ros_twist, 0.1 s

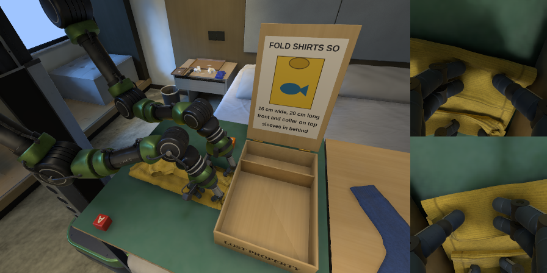R 647 -28 21, 1 10 -99, -99 15 0, 30, tips 0 -24 146, 12 23 146, -12 23 146. L 654 76 21, -1 -11 -99, 100 0 -1, 30, tips 0 24 145, 12 -22 146, -12 -23 146. Base. Camera 816 -364 607, -31 68 -66, 93 36 -7

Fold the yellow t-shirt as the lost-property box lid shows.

right_twist: {linear: {x: -0.010, y: 0.001, z: 0.003}, angular: {x: 0.00, y: 0.00, z: 0.00}}
right_gripper: {position: 0.021}
right_thumb: {thumb_x: 0.000, thumb_y: 0.054, thumb_z: -0.020}
right_index: {index_x: 0.000, index_y: -0.040, index_z: -0.011}
right_middle: {middle_x: 0.000, middle_y: -0.040, middle_z: -0.010}
left_twist: {linear: {x: -0.010, y: 0.001, z: -0.001}, angular: {x: 0.00, y: 0.00, z: 0.00}}
left_gripper: {position: 0.020}
left_thumb: {thumb_x: 0.000, thumb_y: -0.041, thumb_z: -0.015}
left_index: {index_x: 0.000, index_y: 0.032, index_z: -0.011}
left_middle: {middle_x: 0.000, middle_y: 0.023, middle_z: -0.010}
cmd_vel: {linear: {x: 0.000, y: 0.000}, angular: {z: 0.00}}
